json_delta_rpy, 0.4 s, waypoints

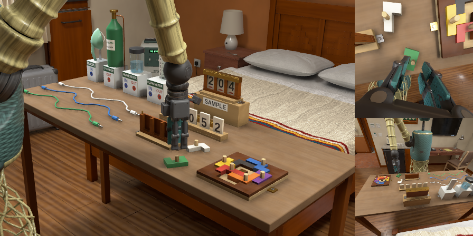R 571 -346 89, 1 0 -100, -32 -95 0, 34. Camera -189 -1414 665, 54 76 -36, 82 -57 1

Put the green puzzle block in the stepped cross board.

{"arm": {"position": {"x": 0.6, "y": 2.5, "z": -50.3}, "rotation": {"roll": 0.0, "pitch": 0.0, "yaw": 0.1}}}
